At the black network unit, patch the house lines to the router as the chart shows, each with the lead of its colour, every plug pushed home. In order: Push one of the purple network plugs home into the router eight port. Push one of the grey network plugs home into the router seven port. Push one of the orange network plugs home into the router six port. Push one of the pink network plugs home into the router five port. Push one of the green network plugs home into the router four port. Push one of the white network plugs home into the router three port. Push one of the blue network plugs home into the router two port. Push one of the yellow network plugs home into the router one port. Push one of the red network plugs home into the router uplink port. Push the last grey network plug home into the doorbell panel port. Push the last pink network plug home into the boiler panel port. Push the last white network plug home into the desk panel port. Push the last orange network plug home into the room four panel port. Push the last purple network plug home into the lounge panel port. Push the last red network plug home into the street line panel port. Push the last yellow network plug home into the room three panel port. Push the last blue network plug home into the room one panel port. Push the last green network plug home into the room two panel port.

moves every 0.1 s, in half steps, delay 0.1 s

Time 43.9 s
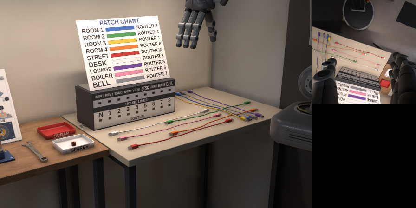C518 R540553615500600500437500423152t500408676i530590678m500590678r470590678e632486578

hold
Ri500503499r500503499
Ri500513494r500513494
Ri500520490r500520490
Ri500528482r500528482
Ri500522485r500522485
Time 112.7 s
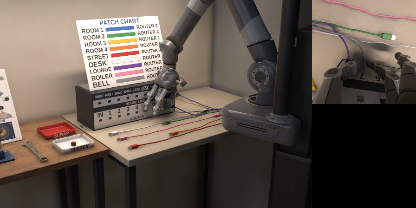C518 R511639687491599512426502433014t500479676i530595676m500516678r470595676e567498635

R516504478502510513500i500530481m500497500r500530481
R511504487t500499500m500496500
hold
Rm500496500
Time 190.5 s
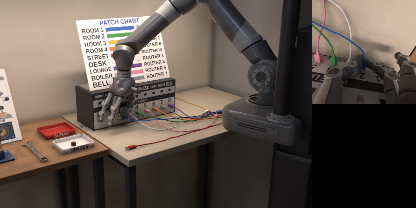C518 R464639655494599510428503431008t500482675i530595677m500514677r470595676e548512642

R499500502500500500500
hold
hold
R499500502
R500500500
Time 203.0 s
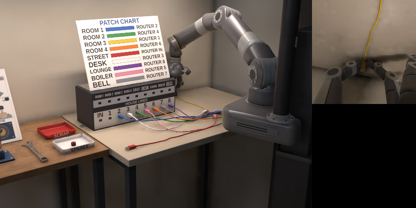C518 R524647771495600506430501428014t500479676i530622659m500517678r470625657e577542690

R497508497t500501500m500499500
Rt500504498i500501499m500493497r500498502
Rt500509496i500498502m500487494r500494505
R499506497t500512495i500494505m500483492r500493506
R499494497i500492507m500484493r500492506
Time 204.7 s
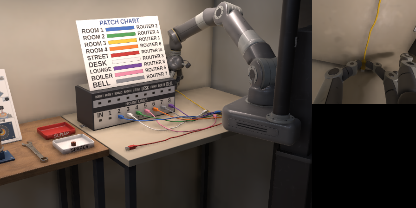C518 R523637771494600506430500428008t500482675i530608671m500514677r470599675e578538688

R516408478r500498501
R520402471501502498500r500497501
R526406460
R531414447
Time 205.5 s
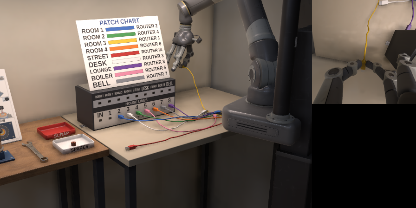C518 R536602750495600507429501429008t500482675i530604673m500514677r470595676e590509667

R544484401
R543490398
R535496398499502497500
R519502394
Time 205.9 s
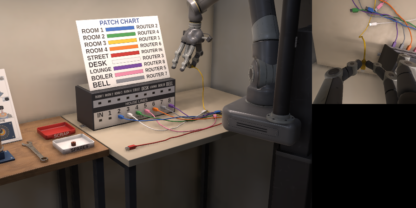C518 R545598728495600507429502430008t500482675i530604673m500514677r470595677e596496647

R502508393
R485514394
R469518399
R456520405498502499500
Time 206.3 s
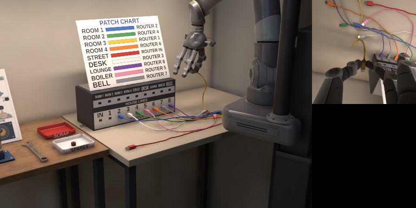C518 R544601705496600508428502430008t500482675i530604673m500514677r470595677e597489627

R445522412
R437524417
R431526422498500499500
R426526426
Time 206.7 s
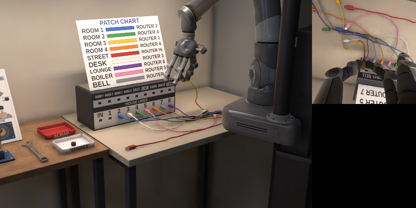C518 R531606685496600507428502431008t500482675i530604673m500514677r470595677e595488619

R423528429500500500500
R422530431
R422530431
R421530433499502502500
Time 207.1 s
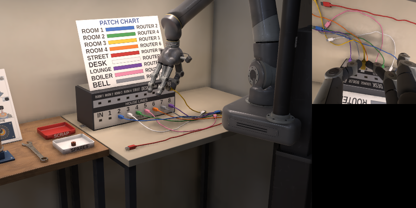C518 R514612670497600508427503431008t500482675i530604673m500514677r470595677e590489624

R421532435e455520546
R420536437
R421538440500500500500
R419540441
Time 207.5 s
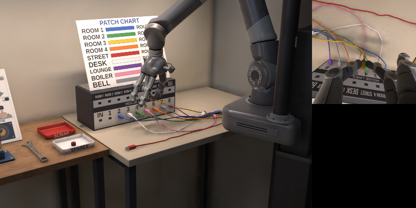C518 R496620656497600508427503432008t500482675i530604673m500514677r470595677e579493634

R417542445
R417546451499502502500
R417548459
R414548467
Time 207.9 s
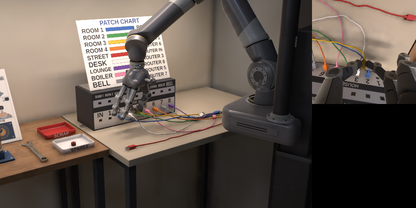C518 R478630644498600508426504433008t500482675i530604673m500514677r470595677e562502640

R420540481
R432530500
R449518512
R466508518
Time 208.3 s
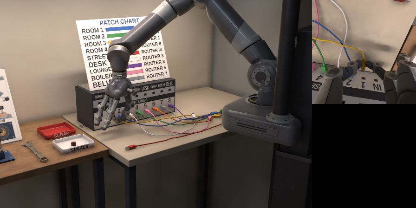C518 R461638642498600508426504433008t500482675i530604673m500514677r470595677e545514642

R477502518
R487500514
R494500511
hold
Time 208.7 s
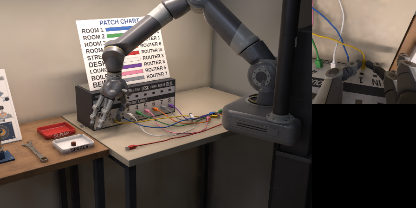C518 R457639645497600508426503433008t500482675i530604673m500514677r470595677e542517644

hold
hold
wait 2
R497498503500502500500
R495498509500504500500
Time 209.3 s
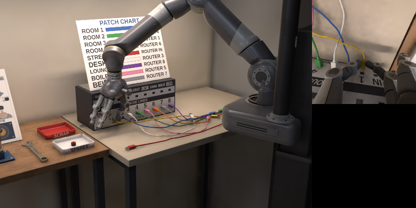C518 R457639645497600508426503433008t500482675i530604673m500514677r470595677e542517644

R495500509500504500500
R496500505
R497500503
R496500505
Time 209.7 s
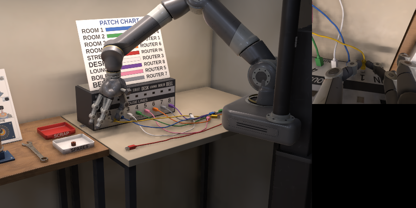C518 R455639647497600508425503434008t500482675i530604673m500514677r470595677e542518644

R496500507502498501500
R496500507504496501500
R495500509503496503500
R494500511503496503500
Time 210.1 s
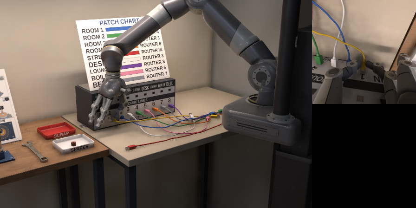C518 R455639648497600509426504433008t500482675i530604673m500514677r470595677e541518644

R497500509
hold
hold
R500500500500500500500
hold
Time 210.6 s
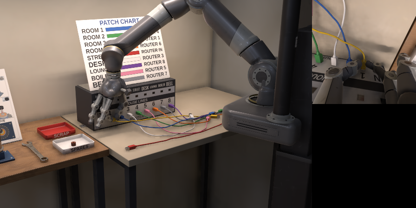C518 R455639648496599510427504432008t500483675i530604673m500514677r470595677e541518644

hold
R499500502
R500500500
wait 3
R499500504502500501500t500518492i500503498m500474488
R498500506503500503500t500505498i500501499m500492497
R498500506505500504500t500499500i500501500m500501500
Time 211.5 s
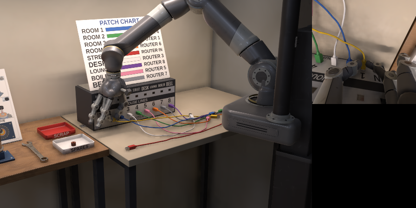C518 R455639648496599510427504432008t500482675i530604673m500514677r470595677e541518644

R499502502505500504500t500498500m500502500
R504504493502504507500t500497500m500502500
R511506480500508513500t500498500
R515506475501508515500i500502499m500502500r500504498
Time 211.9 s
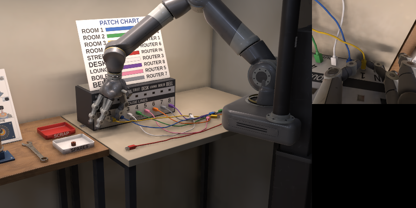C518 R455639648492599513426503433013t500480675i530604673m500517678r470595677e543516642

R515504475502508513500t500499500i500518486m500497500r500530480
R509502486i500520484m500496500
R504502495i500516487
R502500501m500496500
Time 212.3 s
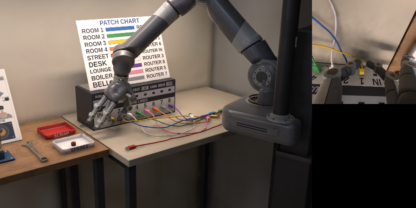C518 R457640644484598515423497437014t500478675i530614666m500516678r470616664e546512639

R499500502m500496500
Rm500496500
R499500504m500496500
Rm500496500
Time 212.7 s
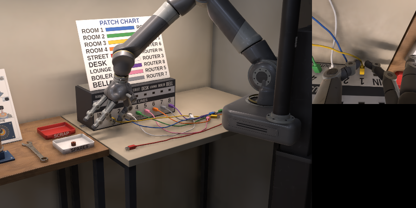C518 R457640644485598514423497437010t500478675i530621660m500511678r470624657e546512639

Rm500499500
Rt500507498i500502498m500490496r500498502
Rt500502500i500503497m500498500r500501500
Rt500504501
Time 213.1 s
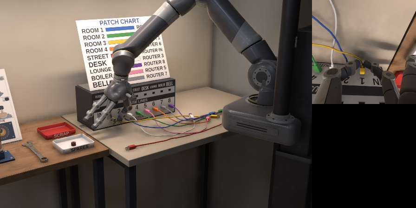C518 R457640644485598514423497437005t500479675i530621660m500507677r470624657e546512639

Rt500503501m500503501
Rt500504500
R498500499t500506499
R495500496t500506499
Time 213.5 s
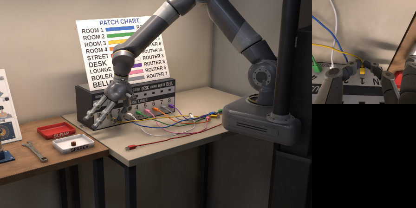C518 R457640644485598514423497437004t500481676i530620661m500508678r470625657e546512639

R495500496
R497500497t500506500
R498500499
R498500499t500507497i500503497m500491496r500499501
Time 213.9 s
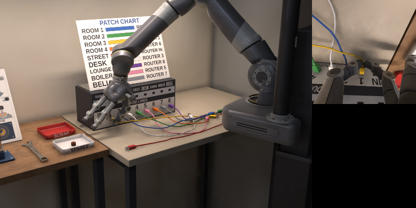C518 R457640644485598515423497437002t500484676i530620661m500509678r470625657e545512639

Rt500515493i500500499m500477489r500495504
Rt500523488i500496503m500466481r500492507
Rt500525487i500494505m500464478
R498500506i500494504r500492506
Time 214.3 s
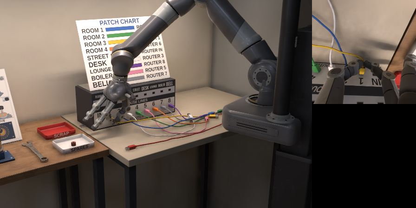C518 R457640644485598514423497437000t500485676i530616664m500508678r470621660e545512639

R498500512t500527485i500496503m500460474r500492506
R494500517t500530483i500497502m500456470r500492506
R491500520t500533480i500495503m500452465r500492505
R488500523i500497502r500492505
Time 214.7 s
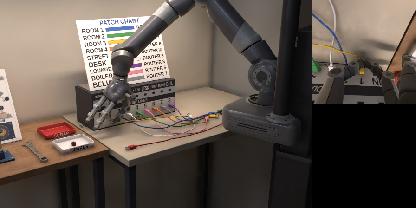C518 R456640644485598514423497437000t500486676i530610669m500508678r470612667e545513640

R486500523i500497502r500495503
R483498526i500497502m500453466r500495503
R482500530i500498501r500495503
R489500521r500496502
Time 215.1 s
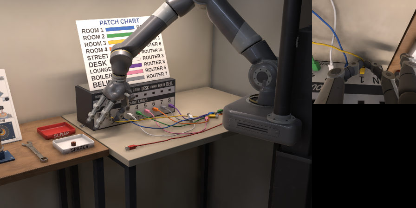C518 R456640645486598514423497436000t500486676i530606671m500508678r470605672e544514641

R497500509
R502502501i500498501r500498501
R505500497r500498501
R503500497i500497501r500497501
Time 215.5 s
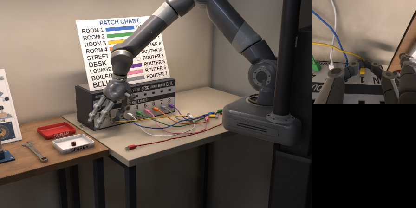C518 R456640645485598514423497437000t500486675i530605672m500508678r470601674e545513640

R503500499i500497501
Ri500497501
R501500498t500531482i500495502m500455468r500497501
Rt500528485i500495503m500459473r500496502
Rt500521489i500502499m500468481r500503498
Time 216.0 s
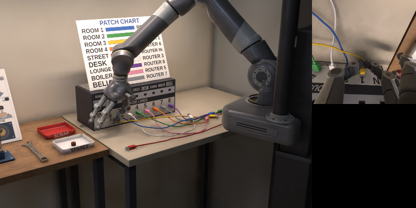C518 R457640645485598515423497437000t500486675i530599674m500508677r470597675e545512639

R503498499t500505496i500516491m500491494r500517491
R508488490500494500500t500493500i500522486m500510500r500523486
R513480479498484499500t500491500m500514500r500521486
R523476463497468497500t500491500i500513490m500515501r500514489
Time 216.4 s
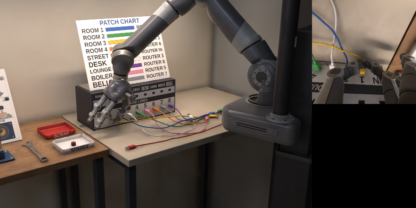C518 R457639645484598514424497435002t500484675i530610668m500509677r470609669e546511639

R526476454497452497500t500492500i500509493m500509501r500510492
R526482448497442495500t500497501m500502501
R528488442499440496500t500500501
R529492438499440496500t500501500
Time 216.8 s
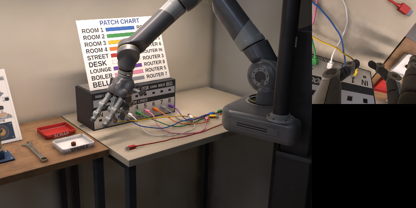C518 R461635636483598508444497417023t500476675i530624658m500522678r470624658e552508640

R530496436498440493500i500502498
R530498436498440493500t500501500
R528500436500440494500e501506515
R529502434502440494500
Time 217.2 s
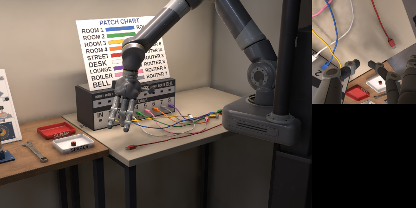C518 R469633620485599499494498400022t500476676i530623659m500521678r470625657e556507642

R528504436502440494500
R526506437501440496500
R526508441501442496500
R520512452501448496500
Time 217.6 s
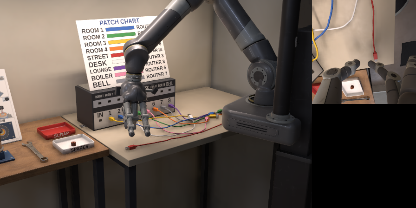C518 R475634606490599495540500408021t500477676i530623659m500521678r470625657e554508643

R516514465503458497500
R510518476501476498500
R507520485
R504514495
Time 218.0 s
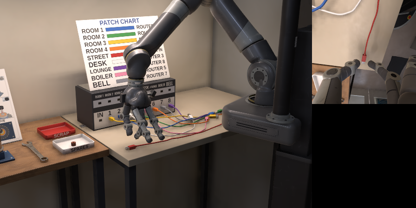C518 R478637597494600495567500425021t500477676i530623659m500521678r470625657e550511644

R501506498
hold
hold
R501514503500498500500
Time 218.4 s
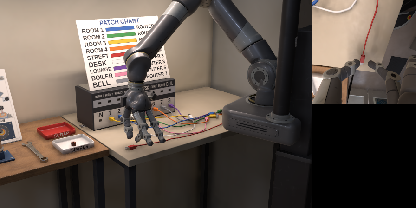C518 R479639596494600494566500425021t500477676i530623659m500521678r470625657e549511643

R501528504502496501500
R499532504
R499530502
R501524503
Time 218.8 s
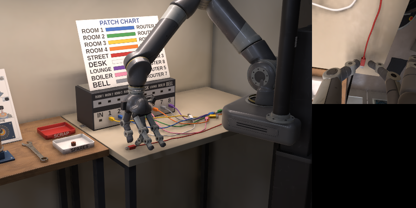C518 R479644597494600495568500427021t500477676i530623659m500521678r470625657e547513644

R500518500
R500508500
Rt500504500i500502498m500495500
Rt500505500
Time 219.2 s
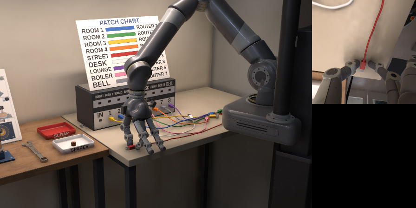C518 R479647597494600495568501426021t500477676i530623659m500521678r470625657e545515643

Rm500495500
R503506499499500497500t500505500m500495500
Rt500506500m500495500
R503508499t500503500m500498500
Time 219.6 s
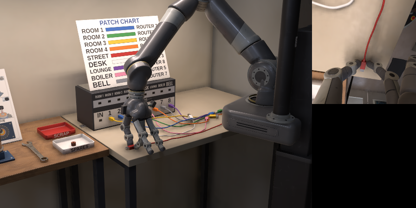C518 R478647597494600496568501427014t500479676i530622660m500516678r470625657e545515643

Rt500505498i500502498m500494497r500498501
Rt500509496i500498501m500487494r500495504
R503506499t500512495i500494505m500482492r500492506
R503494497i500492506m500484493r500492506
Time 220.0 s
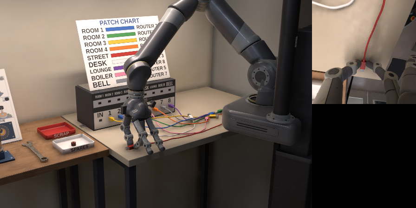C518 R478647597494600496568501427011t500480676i530620661m500514678r470623659e545515643

R503480499i500494505r500492506
R502468501i500495503r500492506
R500466500i500498501r500492505
R500480500i500498501r500492505
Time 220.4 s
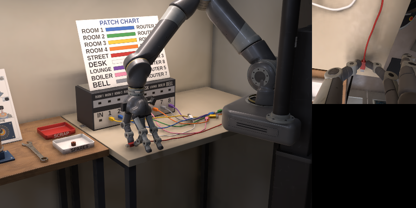C518 R479644597494600495568500427010t500481676i530610669m500514677r470614665e547513643

Ri500494503r500492505
Ri500494504r500492505
Ri500494504r500492505
R500496500500502500500t500514494i500495502m500480491r500492504
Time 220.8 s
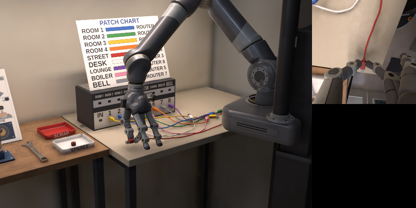C518 R479641597495600495568500426010t500481676i530605672m500514677r470604671e548512643

R496482505500510500500t500522490i500500499m500469484r500496502
R491466514500520500500t500526488i500501499m500464480r500497501
R479460531500540500500i500496501m500464479r500498501
R464464545500556500500t500525488i500494503
